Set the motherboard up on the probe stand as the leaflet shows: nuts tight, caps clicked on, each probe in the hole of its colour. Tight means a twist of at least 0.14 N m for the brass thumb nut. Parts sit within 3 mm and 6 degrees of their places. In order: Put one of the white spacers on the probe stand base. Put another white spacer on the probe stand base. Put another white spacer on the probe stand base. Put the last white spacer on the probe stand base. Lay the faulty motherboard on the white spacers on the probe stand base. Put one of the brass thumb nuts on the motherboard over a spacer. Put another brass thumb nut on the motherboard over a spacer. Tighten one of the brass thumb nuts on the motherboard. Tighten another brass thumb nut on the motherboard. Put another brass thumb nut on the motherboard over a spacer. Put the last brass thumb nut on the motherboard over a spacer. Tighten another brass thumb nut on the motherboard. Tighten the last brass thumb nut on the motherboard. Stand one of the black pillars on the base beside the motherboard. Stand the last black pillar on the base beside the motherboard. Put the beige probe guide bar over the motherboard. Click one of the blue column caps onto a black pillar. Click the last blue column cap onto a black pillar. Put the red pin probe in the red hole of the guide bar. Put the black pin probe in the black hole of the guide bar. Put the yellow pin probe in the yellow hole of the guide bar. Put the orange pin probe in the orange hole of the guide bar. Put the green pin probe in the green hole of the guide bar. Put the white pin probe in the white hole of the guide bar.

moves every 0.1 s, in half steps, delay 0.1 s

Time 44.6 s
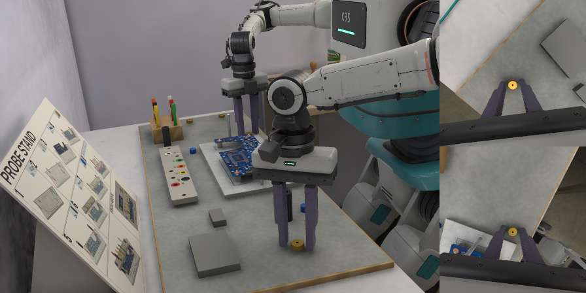C521 R509609566500600500590500544036e532532637 L521609417500600499408500540035e587524385

R500500500500500500464 L500500500501500502464
hold
L500500500500500500500
hold
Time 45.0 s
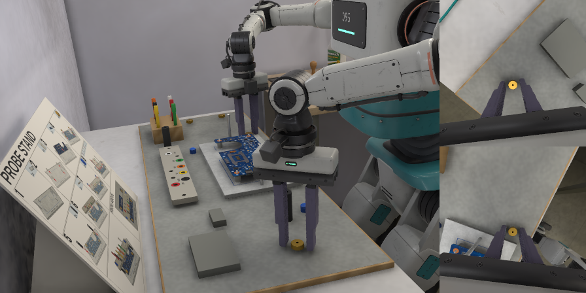C521 R509609566500600500590500544021e532532637 L521609417499600500408500540035e587524385

hold
hold
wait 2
R500474497500498500500 L500474500
R500448493500492500500 L498442501
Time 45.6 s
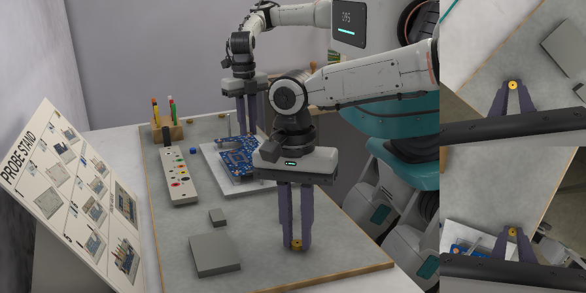C521 R509609566500600500590500544021e532531637 L522609417500600500408500540020e588524385

R498446467500460500500 L497418510
R499458437500426500500e456476450 L494408522
R497474421500408500500 L483418545
R497486421500406500500 L475438568
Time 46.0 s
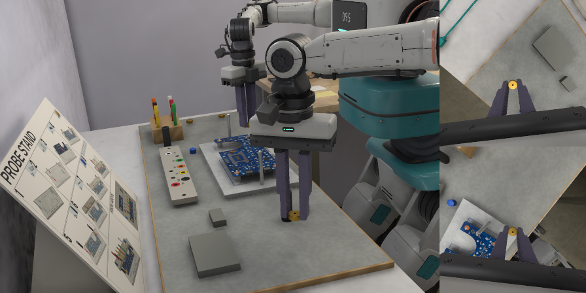C521 R509598556500600500566500575021e524527627 L520591421499600500408499540020e586520386

R498498440500428500500 L469464587
R499506461498454501500 L466486596e420456533
R500506483497478500500 L464498600
L464500600
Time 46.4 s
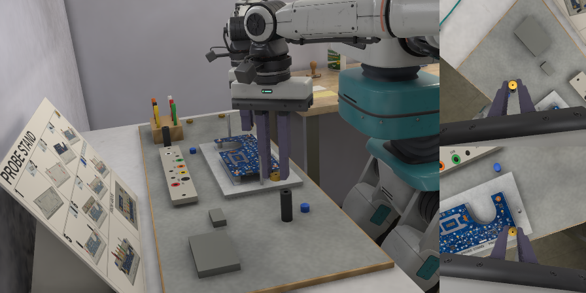C521 R508598544500600500524500597021e518527619 L514584440500600499408500540020e568510393

R500500500498500501500 L464500600
L463500599
R500500500500500500500 L463500599e427478566
L463502599e430480571
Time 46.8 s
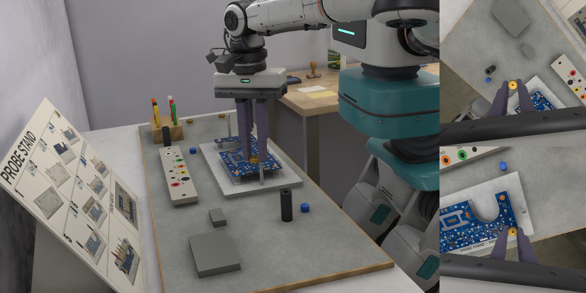C521 R508598544500600500523500597021e518527619 L506584462500600499408501540020e551505407

L467510591
L472524580
L480540557
L486550535
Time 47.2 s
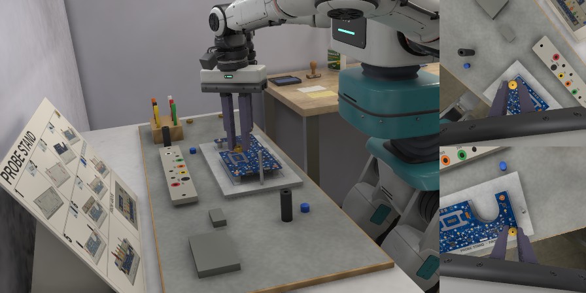C521 R508598544500600500523500597021e518527619 L499588481500600499408501540020e539506420

L493550515
L498542507
L501526502
hold
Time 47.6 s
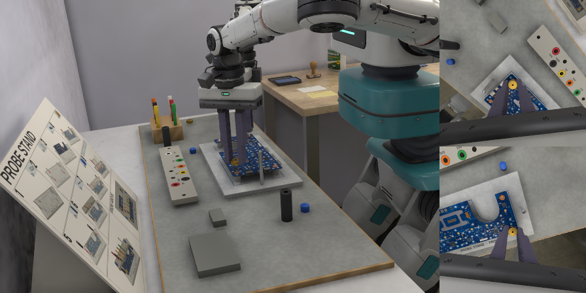C521 R508598544500600500523500597021e518527619 L498598484500600500408500540020e536510422

hold
hold
R500502500 L500502500
R500504500 L498506501
R500508500 L498510501
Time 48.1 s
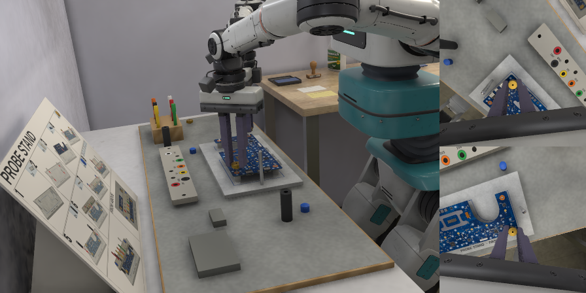C521 R508599544500600500524500597021e518527619 L498599484500600500408500540020e536510422

R500508500 L500510500
R500508500 L500508500
R502508499
R500506500 L500502500
